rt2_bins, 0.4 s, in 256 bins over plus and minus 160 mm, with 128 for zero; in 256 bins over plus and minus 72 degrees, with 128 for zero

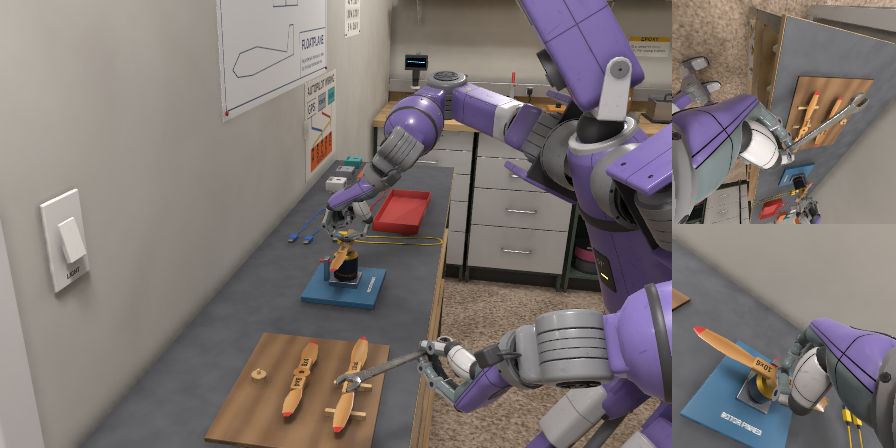R 462 -252 108, -1 1 -100, 94 -33 -1, 3, tips 18 33 106, 19 57 108, 6 45 63, -10 42 56. L 420 243 150, 43 -90 0, 0 0 100, 0, tips 16 -40 124, 24 -54 125, 6 -53 124, -10 -38 58. Base. Camera 623 916 583, -11 -93 -35, -99 12 1

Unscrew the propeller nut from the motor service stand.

0 129 128 129 128 128 164 255 128 128 128 128 128 128 128 128 128 128 129 127 128 128 128 128 128 128 255 128 128 128 128 128 128 128 128 128 128 128 128 128 128 128
